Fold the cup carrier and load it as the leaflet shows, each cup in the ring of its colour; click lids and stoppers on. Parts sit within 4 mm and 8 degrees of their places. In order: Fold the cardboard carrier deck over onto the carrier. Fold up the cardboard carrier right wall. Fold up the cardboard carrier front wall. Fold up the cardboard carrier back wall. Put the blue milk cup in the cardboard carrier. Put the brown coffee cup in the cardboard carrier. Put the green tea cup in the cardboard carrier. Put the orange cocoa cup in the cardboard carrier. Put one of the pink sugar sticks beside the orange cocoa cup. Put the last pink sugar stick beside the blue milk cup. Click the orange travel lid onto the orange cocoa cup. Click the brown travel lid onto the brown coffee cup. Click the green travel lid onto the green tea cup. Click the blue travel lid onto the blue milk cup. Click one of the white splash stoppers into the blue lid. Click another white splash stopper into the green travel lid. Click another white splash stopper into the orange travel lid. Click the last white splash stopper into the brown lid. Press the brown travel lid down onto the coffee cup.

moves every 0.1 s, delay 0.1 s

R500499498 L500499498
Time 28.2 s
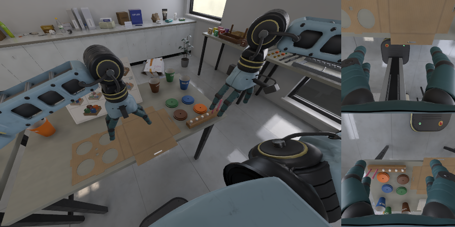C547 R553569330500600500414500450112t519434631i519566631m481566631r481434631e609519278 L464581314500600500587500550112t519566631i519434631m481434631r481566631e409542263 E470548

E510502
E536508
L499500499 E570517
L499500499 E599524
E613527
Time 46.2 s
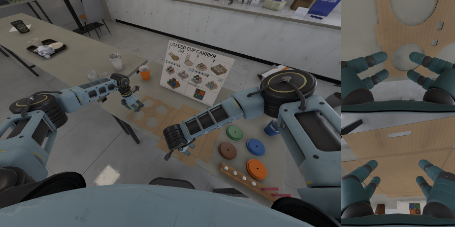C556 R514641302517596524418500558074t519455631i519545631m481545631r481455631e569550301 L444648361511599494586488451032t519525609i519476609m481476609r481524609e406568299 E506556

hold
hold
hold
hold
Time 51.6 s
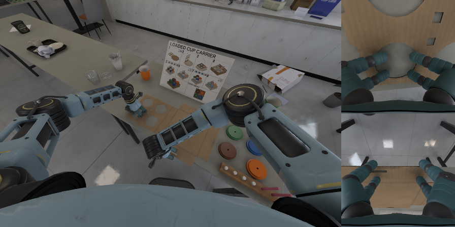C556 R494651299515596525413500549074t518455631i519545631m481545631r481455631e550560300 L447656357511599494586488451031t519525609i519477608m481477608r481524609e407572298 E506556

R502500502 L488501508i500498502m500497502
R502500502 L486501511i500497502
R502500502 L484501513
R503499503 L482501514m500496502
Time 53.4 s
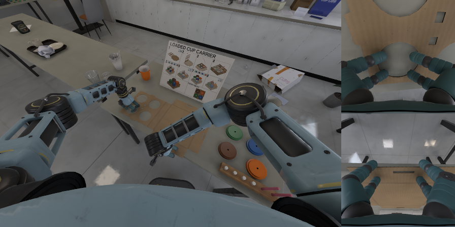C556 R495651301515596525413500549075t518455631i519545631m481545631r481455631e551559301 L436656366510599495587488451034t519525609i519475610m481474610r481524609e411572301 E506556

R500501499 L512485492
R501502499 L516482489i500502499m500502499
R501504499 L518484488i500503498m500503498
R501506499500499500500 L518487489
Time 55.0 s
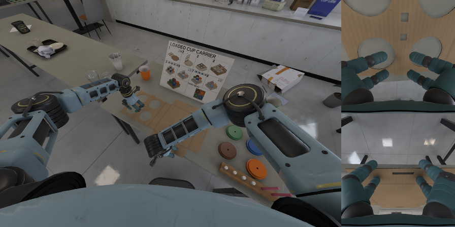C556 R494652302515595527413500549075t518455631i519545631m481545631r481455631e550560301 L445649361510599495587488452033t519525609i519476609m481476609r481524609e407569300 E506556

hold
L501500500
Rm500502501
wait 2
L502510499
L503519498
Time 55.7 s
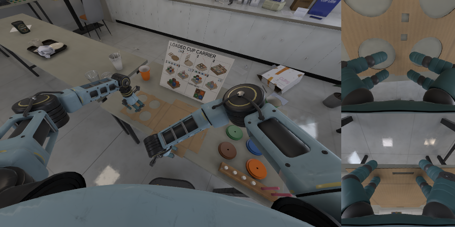C556 R494652302515595527413500549075t518455631i519545631m481545631r481455631e550560301 L445649362510599495587488452033t519525609i519476609m481476609r481524609e407569300 E506556

L504524497
L505521497
L507514496500500500500
L509507495
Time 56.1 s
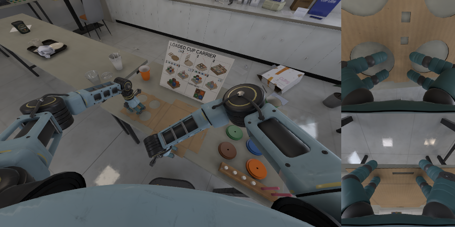C556 R494652302515595527413500549075t518455631i519545631m481545631r481455631e550560301 L446655361510599494587488452033t519525609i519476609m481476609r481524609e410572300 E506556

L509503494
Rm500503500 L508502495
L506500496m500499501
Rr500501500 L506498496i500500501m500500501
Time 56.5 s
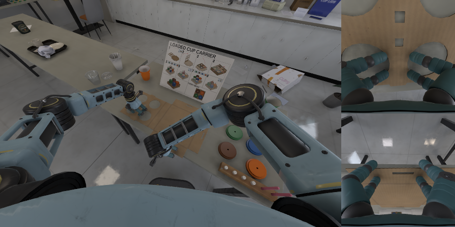C556 R494652302515595527413500549075t518455631i519545631m481545631r481455631e550560301 L448656360510599495587489452033t519525609i519475609m481476608r481524609e410572301 E506556

L505493496
L505488497500501501500
Rr500502501 L505481496503500506500i500503499
Rm500504501 L507475496506500511500i500504498m500503498e495483504
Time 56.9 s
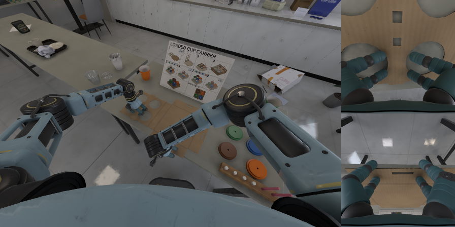C556 R495652301515595527413500549075t518455631i519545631m481544631r481454631e550560300 L449655359510599495587489452035t519525609i519473611m481473611r481524609e409571300 E506556

Rr500503501 L509474494509500516500i500504497m500504498
L512474493510500519500i500505497m500504497
L514476492511500521500i500505496m500505497
Rm500505501 L515477491511500521500i500506496m500505496
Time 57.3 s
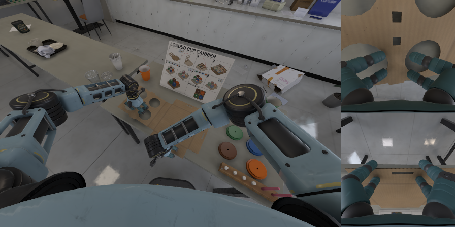C556 R495652302515595527413500549075t518455631i519545631m481544631r481454631e550560300 L450647359495600504587506452035t519525609i519473611m481473611r481524609e408566301 E506556

L517478490512500521500m500506496
L518479489512500521500i500506496m500506496
Rr500503501 L520482488511500522500i500506496m500506496
Rm500505501 L521484488511500522500
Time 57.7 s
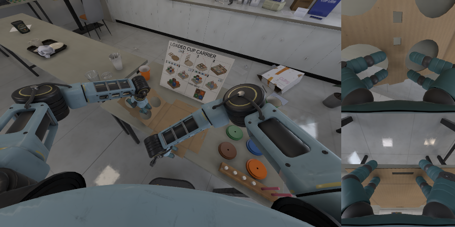C556 R495652302515595527413500549075t518455631i519545631m481545631r481454631e550560301 L453639357471594517582534455034t519525609i519474610m481474610r481524609e411562304 E506556

L521486487511500521500i500506496m500506496
L521489488511501519500i500507496
Rr500503502 L518492489508501514500i500507496m500506496
Rm500505501 L513497492503501507500m500506496
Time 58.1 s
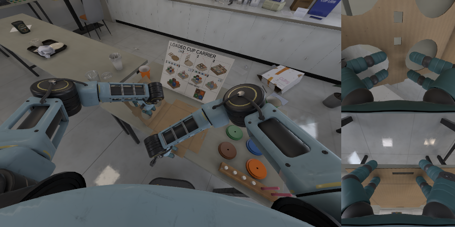C556 R494652302515595527413500549075t518455631i519545631m481545631r481455631e550560301 L458632354449581528571558461034t519525609i519475609m481475610r481524609e421561309 E506556

L501505499497500497500i500507496
Rr500503501 L489513505492500488500m500507496
Rm500505500 L482519510489500482500
L479520511487500479500i500507496
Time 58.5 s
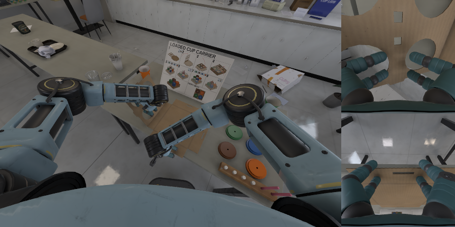C556 R494652302515595527413500549075t518455631i519545631m481545632r481455632e550560301 L459632354448580529570560461033t519525609i519475609m481475609r481524609e422561310 E506556

L478518512488500479500
L479513511488500479500
L487497507489500480500i500506497
L496482502490500481500i500503499
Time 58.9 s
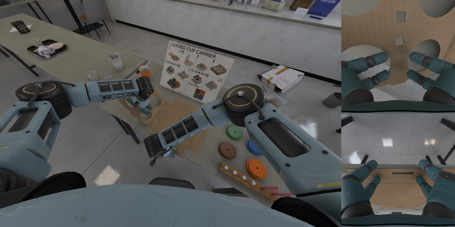C556 R494652302515595527413500549075t518455631i519545631m481545631r481455631e550560301 L452638358469593517582536454030t519525609i519478607m481478607r481524609e412562305 E506556

L501479500493500486500i500497502m500497502
Rr500502501 Li500495503m500495503
Li500495503m500495503
hold
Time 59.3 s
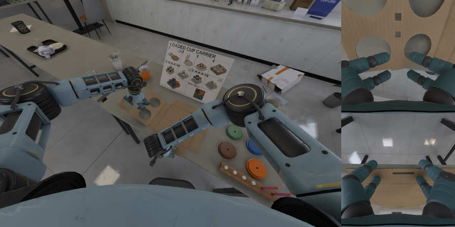C556 R494652302515595527413500549075t518455631i519545631m481545631r481455631e550560301 L451633358486599508586516452029t519525609i519479607m481479607r481524609e406560302 E506556

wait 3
Rr500502500
L500501500
hold
hold
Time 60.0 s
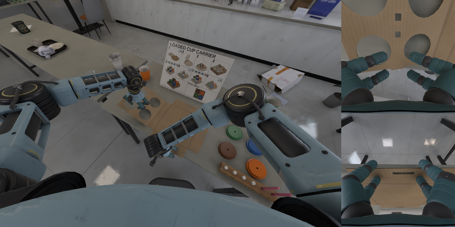C556 R494652302515595527413500549075t518455631i519545631m481545631r481455631e550560301 L451633358486599508586516452032t519525609i519476609m481476609r481524609e406560302 E506556

Rr500501501 L491500491498500497500t500510508i500488509m500488509r500512509
Rm500504500 L481499482496500494500t500512510i500487510m500487510r500513510
L473498475495500491500
L470498473495500490500
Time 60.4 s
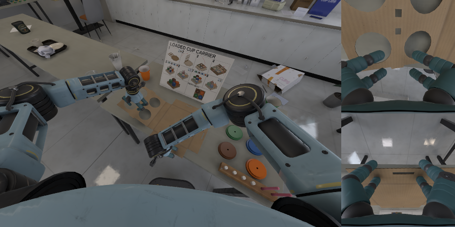C556 R494652302515595527413500549075t518455631i519545631m481545631r481455631e550560301 L449633356489599506587513452048t519532616i519468615m481469615r481531615e402560300 E506556

L467499476494500490500
L464500481493500489500
L461500485493500489500
L460502487493500488500
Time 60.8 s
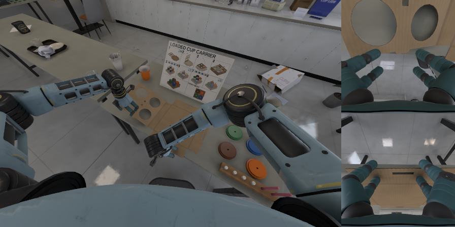C556 R494652302515595527413500549075t518455631i519545631m481545631r481455631e550560301 L439632347500600500587500451057t519537619i519463619m481464619r481537619e392558290 E506556

Rr500502502 L461513490492500487500
L466525495490500484500
L478528505490500483500
L491521515491500485500
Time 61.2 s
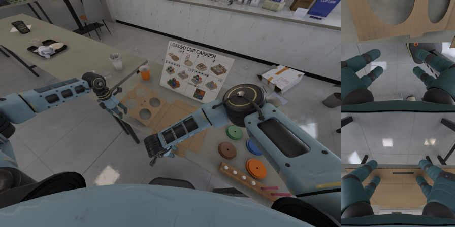C556 R495652302515595527413500549075t518455631i519545631m481545631r481455631e550560301 L426636344516598491586482452057t519537619i519463619m481464619r481537619e386558283 E506556

L506511525494500490500
L517503533
L524498537
Rm500505501 L527493537
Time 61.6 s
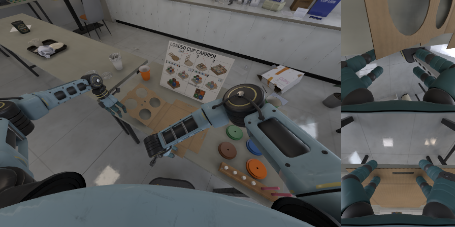C556 R495652302516595527413500549075t518455631i519545631m481545631r481455632e550560301 L426641350530594483582466454057t519537619i519463619m481464619r481537619e393563290 E506556

Rr500501501 L527477524
L527460509t500503504i500497504m500497504r500503504
Rr500501500 L529446499e493478500
L532441497t500504506i500495508m500495508r500505508e494476500
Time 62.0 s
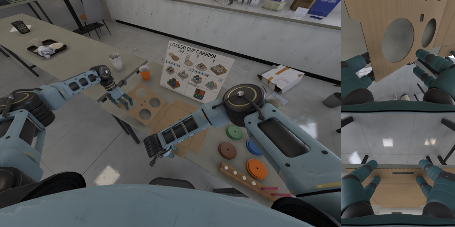C556 R494652301515595527413500549075t518455631i519545631m481545631r481455632e550560301 L434635359530594483582466454059t519537620i519463620m481463619r481537619e400563297 E506556

Rm500505500 L537442497t500503506m500496507r500504507e501477506
L542445496t500503506i500496508m500496508r500504508
L547450494t500504505i500497505m500497505r500503505
L551456491t500505503i500495503m500495503r500505503
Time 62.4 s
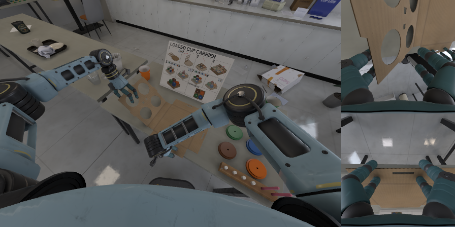C556 R494652302515595527413500549075t518455631i519545631m481545631r481455631e550560301 L446616358529594484582467454069t519542628i519457628m481457628r481543628e399555298 E506556

L554464489500500499500
L556470488499500498500t500504501i500496501m500496501r500504501
L557476487t500504500i500496500m500497500r500504500
L558479487499500498500t500505500i500496500m500496500r500504500
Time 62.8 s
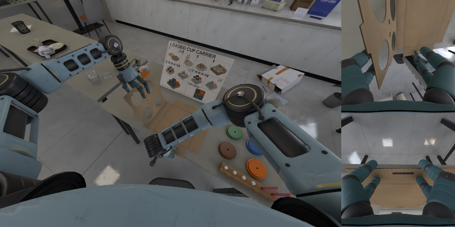C556 R494652302515595527413500549075t518455631i519545631m481545631r481455631e550560301 L463603355529594483582466454079t519548631i519452631m481452631r481548631e403552302 E506556

Rr500501501 L558484483499500498500t500504500i500496500m500496500r500504500
L557488480t500505500i500495500m500495500r500505500
L555493475499500498500i500495500m500496500r500505500
L552498473t500505500i500495500m500495500r500506500e519497509
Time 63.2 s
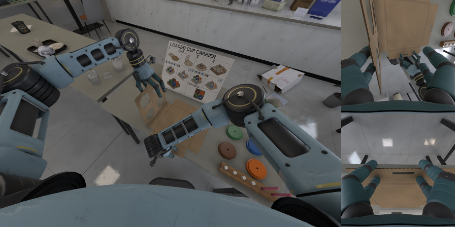C556 R494652302515595527413500549075t518455631i519545631m481545631r481455631e550560301 L482597350531593482582464454090t519553631i519447631m481447631r481552631e411550306 E506556

Rm500505501 L550503472499500498500m500495500
L548508472t500505500i500496500m500494500r500505500
L547512473499500498500i500497500r500504500
L545516475499500498500t500505500i500495500m500496500r500505500
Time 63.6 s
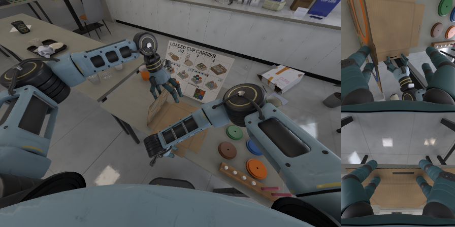C556 R494652302515595527413500549075t518455631i519545631m481545631r481455631e550560301 L499596341532593482581463455101t519559631i519441631m481440631r481558631e417549309 E506556

L542520476499500498500i500495500r500504500
L540524477499500498500t500505500i500495500m500496500r500505500
L537527479
Rr500501502 L534530481499500498500
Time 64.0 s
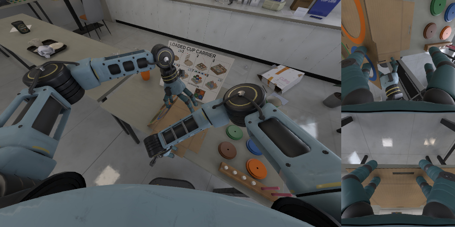C556 R494652302515595527413500549075t518455631i519545631m481545631r481455631e550560301 L513602333534592481581461455112t519564631i519435630m481435631r481564631e425552312 E506556

L529533484
L524537486i500501501
Rr500500501 L519539489
L515538491
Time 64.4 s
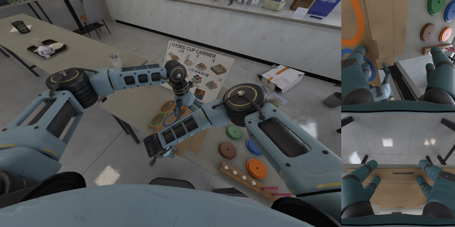C556 R494652302515595527413500549075t518455631i519545631m481546631r481455632e550560301 L524613327535592480580460455112t519566631i519433630m481433631r481566631e433558313 E506556

L509527494
Rm500504500 L504515497
L501505499
Rr500499500
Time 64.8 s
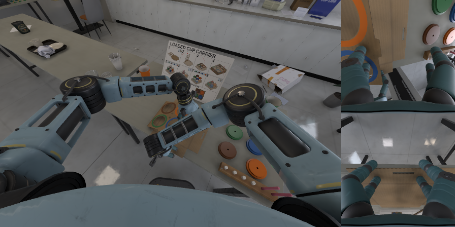C556 R494652302515595527413500549075t518455631i519545631m481546631r481455632e549560301 L528623325535591480580460455112t519566631i519434631m481433631r481566631e437562312 E506556

hold
Rm500504500
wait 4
L485508509501500501500
L470516517501500502500
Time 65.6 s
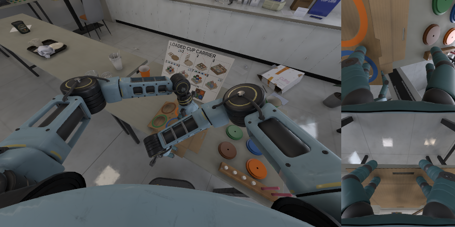C556 R494652302515595527413500549075t518455631i519545631m481545631r481455631e550560301 L528623325535591480580460455112t519566631i519434631m481433631r481566631e437562312 E506556

Rr500499501 L457523524
L452524526
L452523527
L453522525501498500500
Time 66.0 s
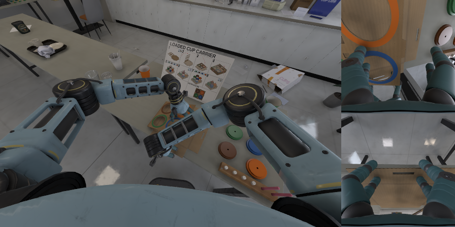C556 R494652302515595527413500549075t518455631i519545631m481545631r481455631e550560301 L516629331534592481580461455112t519566631i519434631m481433631r481566631e430564311 E506556

Rr500499501 L460518516501492500500
L467514507500484500500
L475509499500479500500
Rm500504501r500499501 L481507495499478498500
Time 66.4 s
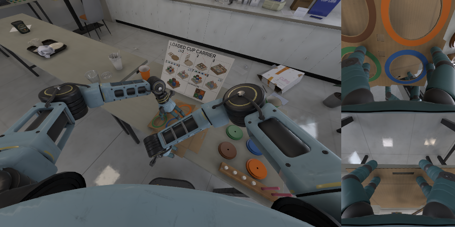C556 R494652302515595527413500549075t518455631i519545631m481545631r481455631e550560301 L502635338535592484583461461112t519567631i519434631m481433631r481566631e420566307 E506556

L488506494498484495500
L495507495497491491500
Rm500504501 L504505495497497489500
L510503493497499489500
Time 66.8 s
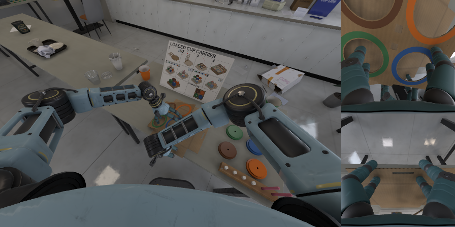C556 R494652302515595527413500549075t518455631i519545631m481545631r481455631e550560301 L498637336542590490588456479112t519567631i519434631m481434631r481566631e412567303 E506556

L515498491499500494500e502501500
L518494490500500500500
L519489490501500503500
L521486489501500504500
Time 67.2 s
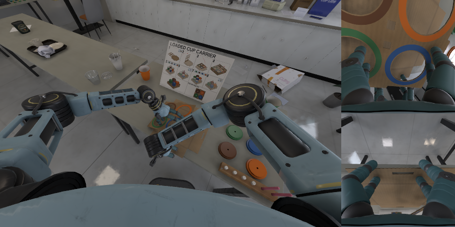C556 R494652302515595527413500549075t518455631i519545631m481545631r481454631e550560301 L501638334550586489584449481112t519566631i519434631m481433630r481566631e411569303 E506556

L523489488501500506500m500504502
L526495486502500508500m500506503
Rm500505500 L528500485502500508500m500507503
Rr500500501 L528503485501500506500m500508503
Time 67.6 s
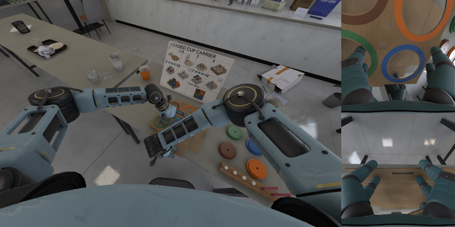C556 R494652302515595527413500549075t518455631i519545631m481544631r481454631e550560301 L508635330544589490587455480112t519566631i519434631m481430629r481566631e417567306 E506556

L526507486501500504500m500508503
Rm500505500 L522510488500499503500
L518513490501499504500m500507503
L512512493501499504500
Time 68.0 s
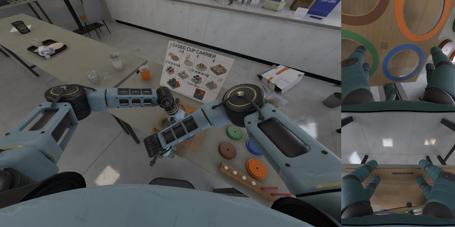C556 R494652302515595527413500549075t518455631i519545631m481545631r481455631e550560301 L516637326539592491589460479112t519566631i519434631m481433630r481566631e425567309 E506556

L497504501500500501500m500507503
Rm500505501 L481495511499499496500
L467497522498494491500
L463504527498490489500
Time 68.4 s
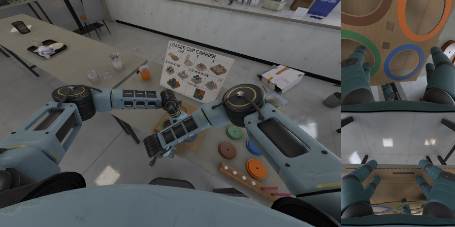C556 R494652302515595527413500549075t518455631i519545631m481546631r481455631e549560301 L517639326537592491590462479112t519567631i519434631m481436632r481566631e426568309 E506556

L472513525498487492500m500498499
L485516518499487495500m500496498
L500513511500487498500m500495498
L509508505500487500500
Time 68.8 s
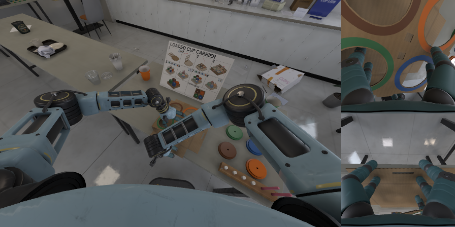C556 R494652302515595527413500549075t518455631i519545631m481545631r481455631e550560301 L508641334547588495588452491112t519566631i519434631m481437633r481566631e416570305 E506556

L515504501501489503500
L518504498501492506500
L516504496500495508500
Rm500505500r500499500 L512505497500498508500
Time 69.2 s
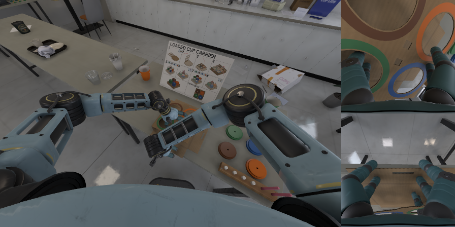C556 R494652302515595527413500549075t518455631i519545631m481545631r481455631e550560301 L511643335546589501589454502112t519566631i519434631m481434631r481566631e419571306 E506556

L507508498500499507500
Rm500505500r500499500 L504510499500500505500
L502512499500500503500
L501513499
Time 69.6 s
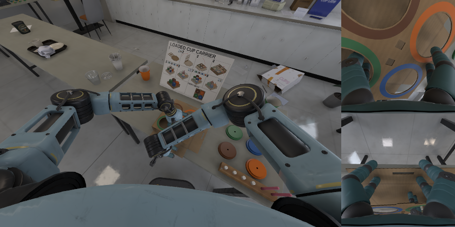C556 R494652302515595527413500549075t518455631i519545631m481545631r481455631e550560301 L514645334538593502592462504112t519566631i519433631m481433631r481566631e425571308 E506556

L500513499
hold
hold
Rr500498501 Li500501500m500501500
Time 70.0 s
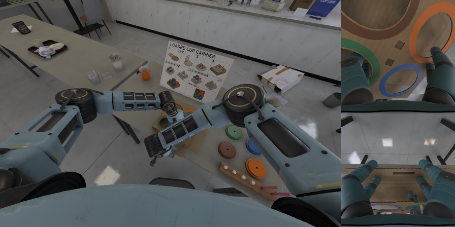C555 R494652302515595527413500549075t518455631i519545631m481546631r481456631e549560302 L514646335534594502594466504112t519566631i519433631m481433631r481566631e427571309 E506556

hold
Li500501500
Rm500503500r500497501 L499506500m500501501
L498499500500500493500i500501501
L496494501500501491500
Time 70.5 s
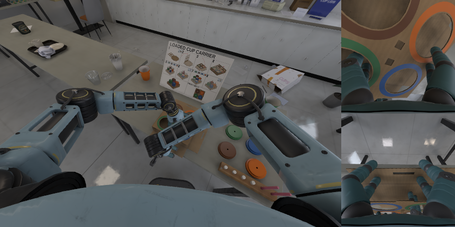C555 R494652302515595527413500549075t518455631i519545631m481546631r481456631e549560301 L514646335533594502594467504112t519566631i519434631m481434631r481566631e428570309 E506556

Rm500503501 L493492502500501488500
L494493502500500489500
Rr500498501 L499496499500500493500
L505501497500500499500i500499500m500499500
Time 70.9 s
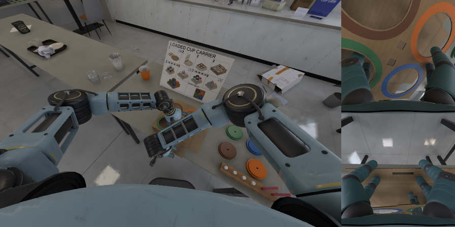C556 R494652302515595527413500549075t518455631i519545631m481545631r481454631e550560301 L513644335542591501591458503112t519566631i519435632m481435631r481566631e422571307 E506556

L508503497500500504500
L508506497500500506500
L505509498500500506500
L503511499m500501500
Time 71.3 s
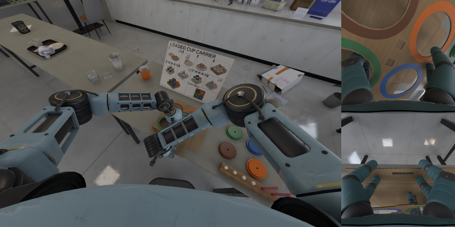C556 R494652302515595527413500549075t518455631i519545631m481545631r481454631e550560301 L514644334541591501591459503112t519566631i519434631m481433631r481566631e424571307 E506556

L501513499i500501500
Rr500498501 L500513500m500502500
Li500502500
L500512500
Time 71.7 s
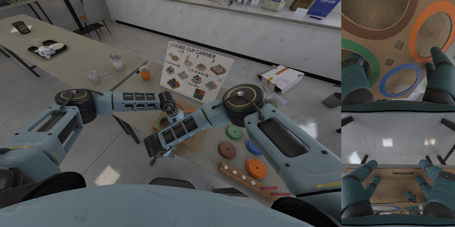C555 R494652302515595527413500549075t518455631i519545631m481546631r481455631e549560301 L515646334535594502594465503112t519566631i519433631m481433631r481566631e427571309 E506556

Lm500502501
hold
hold
R501503500t500505492i500495493m500497495r500504493
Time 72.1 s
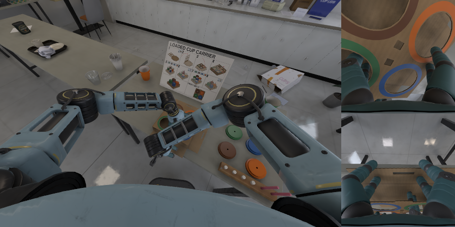C555 R494652302515595527413500549075t518455631i519545631m481546631r481456631e549560302 L515646334533594501594467503112t519566631i519434630m481433630r481566631e428571309 E506556

R501497500t500505493m500496495 Lm500503501
R500488500i500496493m500494493r500504493 Lm500503502
R501478499499501500500t500506500i500490499m500487498r500511499
R507473495499508501500t500500499i500500498m500498497r500501498 Li500501501
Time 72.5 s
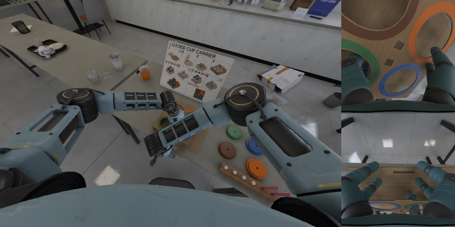C556 R494650302515595526412500548064t518460624i519540624m481541626r481460625e550559301 L515646334533594501594467504112t519566631i519434631m481433631r481566631e429571309 E506556

R515472489498515501500i500501499
R523474485497521501500 Li500501501
R528476482496523501500
R532479481496524501500
